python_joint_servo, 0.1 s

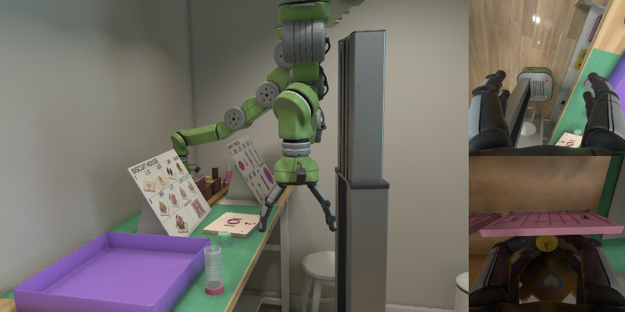R joints 24 30 16 32 154 90 51, 572 -415 38, 5 -1 -100, 20 98 0, 18, tips 19 -17 146, 18 17 146, -18 19 146, -18 -17 146. L joints 81 -48 83 74 125 142 -135, 132 493 209, 0 0 -100, 100 1 0, 126, tips 18 74 147, 18 -74 147, -18 -74 147, -18 74 147. Torso joints 834. Base. Camera 202 1328 496, 7 -98 -16, -100 -7 -3
right.servo_j([0.421, 0.531, 0.277, 0.563, 2.688, 1.574, 0.886])
right.gripper.move(0.018)
right.move_thumb(0.019, -0.017, 0.146)
right.move_index(0.018, 0.017, 0.146)
right.move_middle(-0.018, 0.019, 0.146)
right.move_ring(-0.018, -0.017, 0.146)
left.servo_j([1.405, -0.836, 1.452, 1.300, 2.177, 2.479, -2.365])
left.gripper.move(0.126)
left.move_thumb(0.018, 0.074, 0.147)
left.move_index(0.018, -0.074, 0.147)
left.move_middle(-0.018, -0.074, 0.147)
left.move_ring(-0.018, 0.074, 0.147)
torso.move(0.834)
base.move(0.000, 0.000, 0.000)

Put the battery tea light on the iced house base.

right.gripper.move(0.000)
right.move_thumb(0.019, -0.004, 0.141)
right.move_index(0.018, -0.001, 0.139)
right.move_middle(-0.018, 0.000, 0.139)
right.move_ring(-0.018, 0.000, 0.139)
